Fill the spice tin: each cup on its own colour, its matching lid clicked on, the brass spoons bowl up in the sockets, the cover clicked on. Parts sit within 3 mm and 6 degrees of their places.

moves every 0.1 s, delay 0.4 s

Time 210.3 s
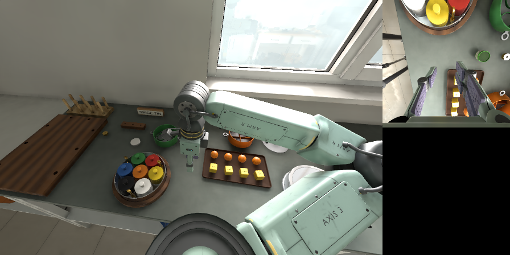C545 R506607318499600500512500599043e586561278

R553501501e504498455
R554500499e502502459
R553501497e498496462
R553502495e497495463
R554501493
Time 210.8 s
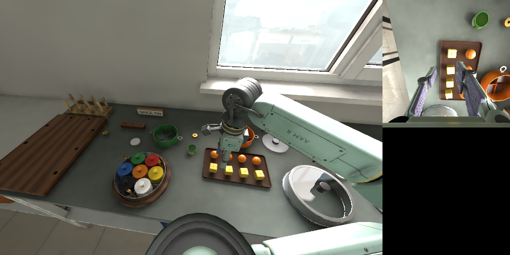C545 R534606320499600500513500599043e592560251

R553502492
R552503490e495501473
R552503488e492491473
R552502486e493495476
R551503484500500499500
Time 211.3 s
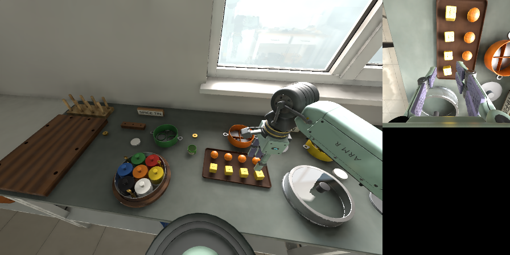C545 R563607318499600500513500599043e591562233

R550504483
R549504482
R548504481
R545504481
R535504484
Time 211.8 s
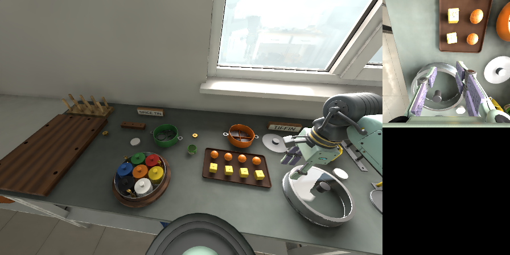C545 R591609310499600500513500599043e588562221

R523503489
R512501495
hold
R500500500
hold
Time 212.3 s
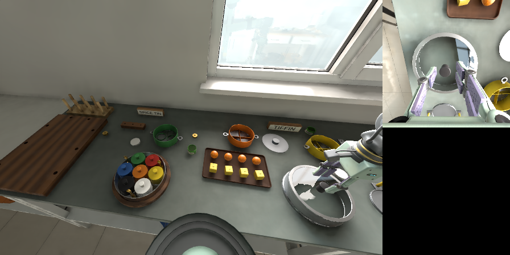C545 R611611301499600500513500599043e587565216

R500502500
R499511501
R498521502
R499521502500500499500
R500515501
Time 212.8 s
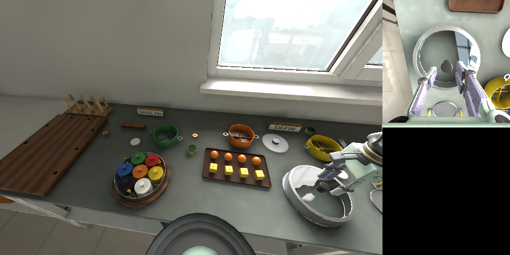C545 R612611301500600500512500599043e587565215

R500508500
R500506499
R500503500
hold
R500500500500500500460
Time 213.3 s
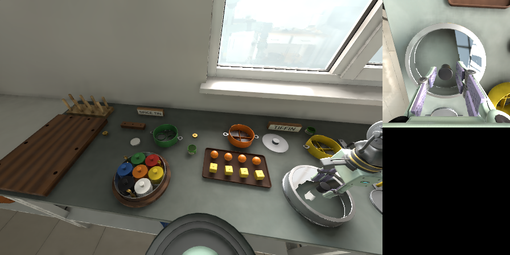C545 R612619301500600500512500599043e587569215

R500500500500500500460
R500500500500500500460
R500500500500500500463
hold
hold
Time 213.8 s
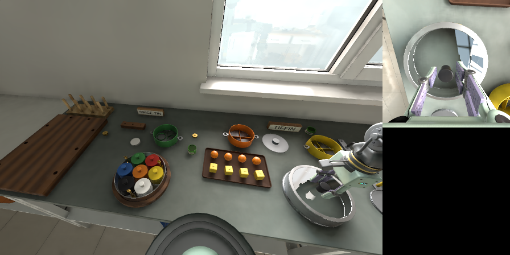C545 R612620301500600500512500599036e587569215

hold
hold
R499492500
R497483500
R495477501
R494476501
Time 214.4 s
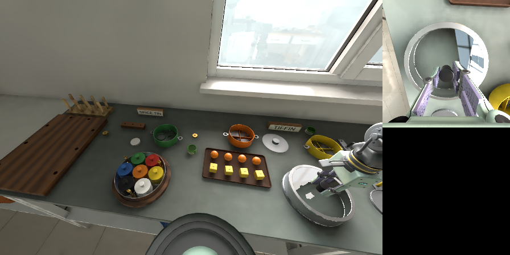C545 R612620301500600500512500599028e587569215

R492476501
R490477501e496480500
R486479501e493472498
R482482502e494477498
R473486503e496487498
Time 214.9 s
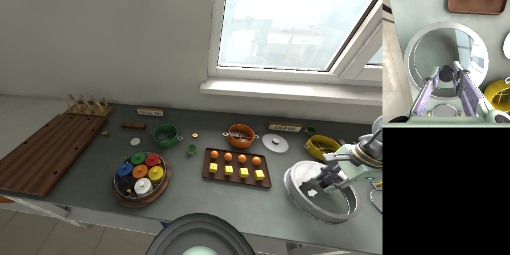C545 R610611302501600500512500599028e587564215

R463489504e496490498
R454491505
R449493505500500501500
R447494506
R445494506
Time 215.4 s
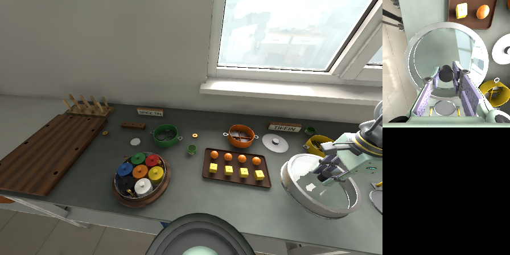C545 R599601303501600500513500599028e584554214

R444495507e503495513
R446495506
R445496506
R447496506
R445496507e504488528
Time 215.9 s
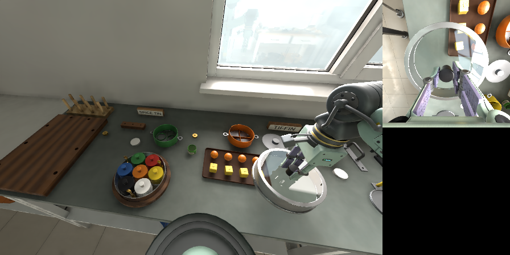C545 R572598305501600500513500599028e583549217

R445496507e508497537
R445497506e509500543
R446498506e507501549
R446498506e503499554
R444498507e499500562
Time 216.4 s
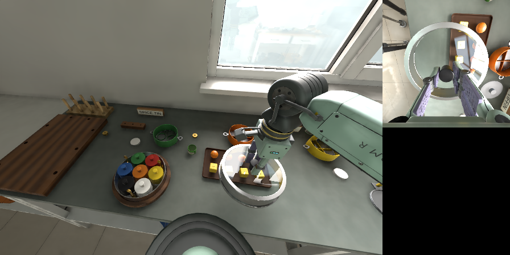C545 R542596308501600500513500599028e585543231

R444499507e495502567
R445499507e488501568
R446499506e482501568
R445500506e475503569
R446501506e469503565
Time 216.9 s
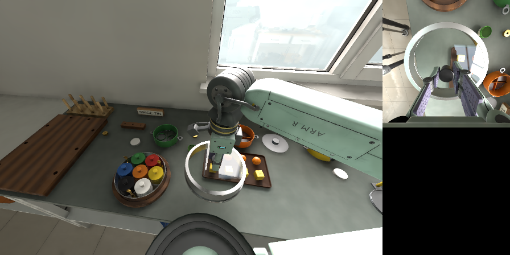C545 R513595311501600500513500599028e585543262

R447502506e463505563
R445502507e457502558
R445503507e453505554
R446502506e451505547
R448502505e451511543
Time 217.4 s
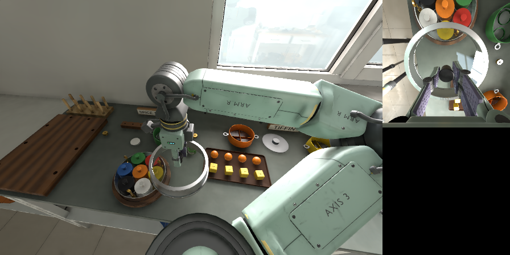C545 R485595314501600500513500599028e570543297

R459502505e462508530
R472502504e473502517
R486501502e488500507
hold
hold
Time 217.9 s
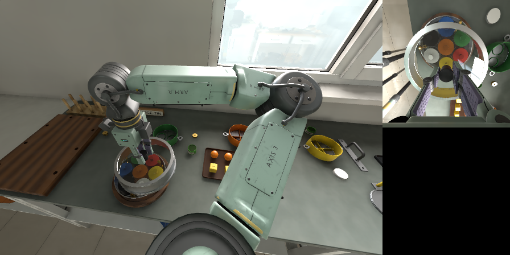C545 R457597316501600500513500599028e544546321

hold
hold
hold
R500508500
R500517500
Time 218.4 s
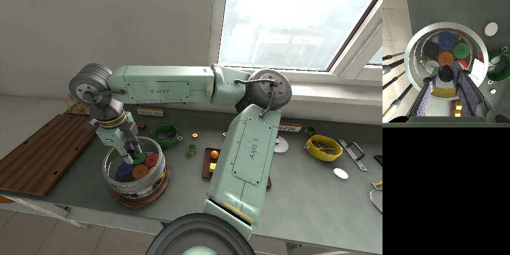C545 R451598317500600500513500599028e541546323

R500521500
R500520500
R500517500
R500513500
R500509500
R500507500
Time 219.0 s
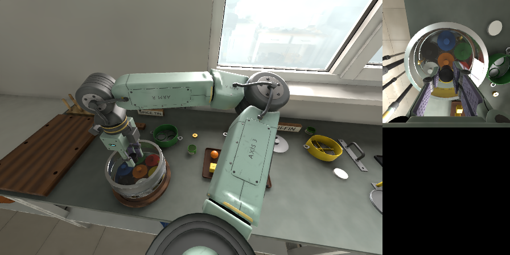C545 R451605317500600500513500599028e541549324

R500508500
R500509500
R500511500
R501514500
R501512500
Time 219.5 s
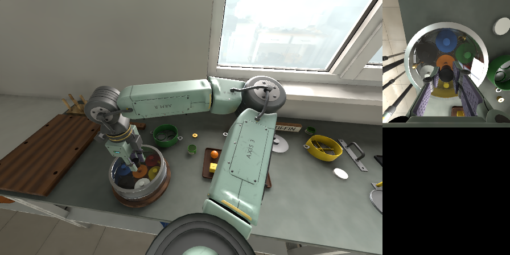C545 R451611317500600500513500599028e541551325

hold
hold
R501506500
R501501500500500500515
R501500500
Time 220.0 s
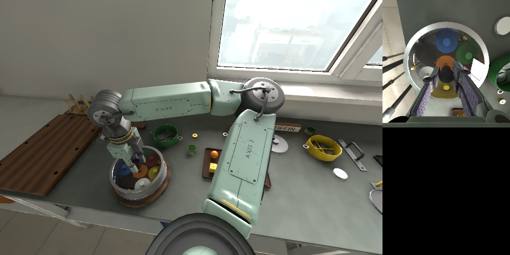C545 R451612318500600500513500599027e541552325

hold
R500500499
hold
hold
hold
hold
